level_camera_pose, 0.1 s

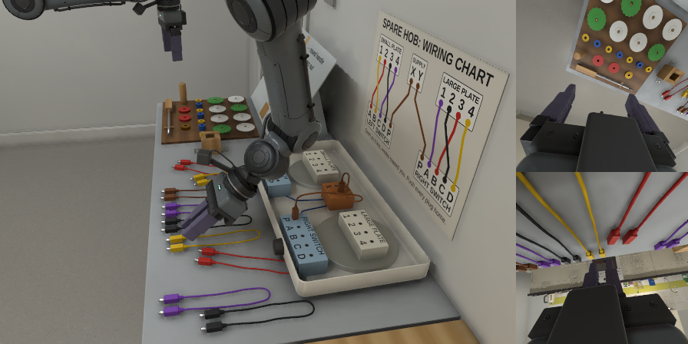R -128 540 635, -72 68 -15, 20 0 -98, 17. L -253 374 1256, 0 100 0, 40 0 -91, 94. Base. Camera 589, 1 54 84, 100 -1 0
R468635409428568485520500402017 L437593564500600500540500409094 B500500500

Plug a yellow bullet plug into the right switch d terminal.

R466638408429569484521499402017
